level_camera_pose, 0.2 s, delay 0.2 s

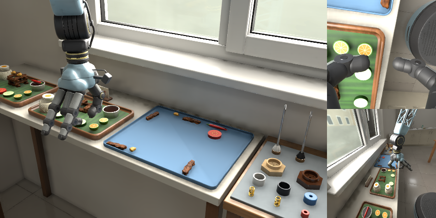R -223 473 853, 4 100 -7, -47 -5 -88, 34, tips 0 -30 158, 30 124 157, 0 27 160, -30 124 157. Camera 1336, 1 45 89, 100 -2 0
R444618463504600493453495412034t500500500i500500500m500500500r500500500

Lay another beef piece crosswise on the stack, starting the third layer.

R461622447511599488457494410034i500499500
